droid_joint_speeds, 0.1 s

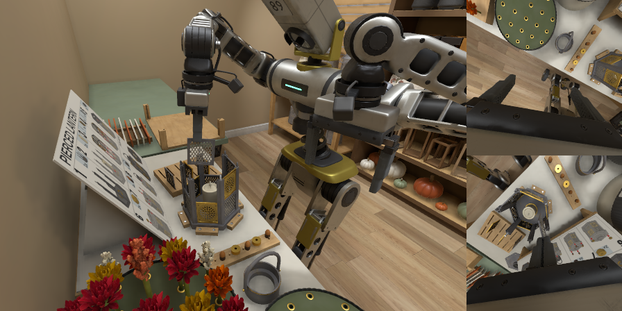R joints 123 -3 -110 69 -56 85 91, 454 55 291, 7 -5 -100, 44 90 -1, 2. L joints 149 80 -119 120 -67 111 -126, 306 352 311, 0 1 -100, 22 -98 -1, 110. Torso joints 424. Base. Camera 654 588 546, -43 -76 -48, -87 49 0

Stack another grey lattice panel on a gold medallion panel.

[-0.12, -0.01, -0.10, 0.24, -0.12, -0.31, 0.33, 1.00, 0.01, 0.02, 0.00, 0.01, 0.00, 0.01, 0.00, 0.00, 0.001, 0.000, 0.000, 0.00]
